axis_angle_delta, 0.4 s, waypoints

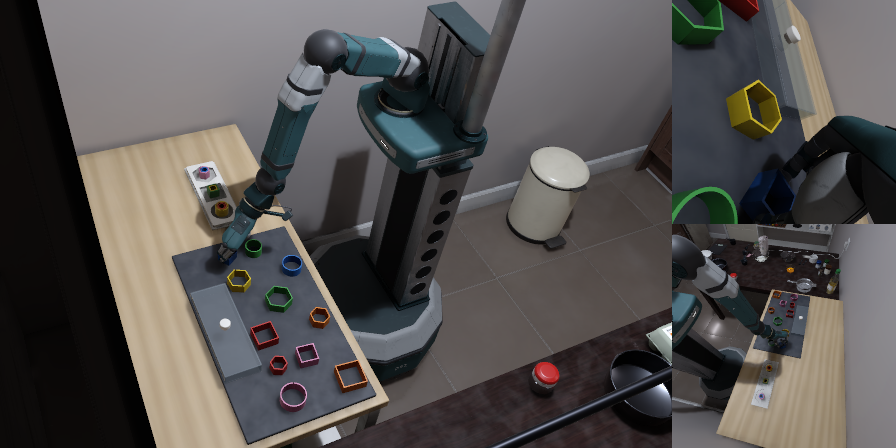R 602 139 834, 19 -24 -95, 80 60 1, 19, tips 15 21 124, 15 68 126, 7 43 69. Base. Camera 1026 1269 2287, -37 -57 -73, -89 43 12

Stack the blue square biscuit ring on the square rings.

position: -0.3 -1.7 4.6; rotation: 0.46 0.31 -0.83 10.9; gripper: 0.4; thumb: 0.0 0.5 -0.1; index: 0.0 -0.6 -0.1; middle: 0.0 0.0 0.1
base: 0.0 0.0 0.0
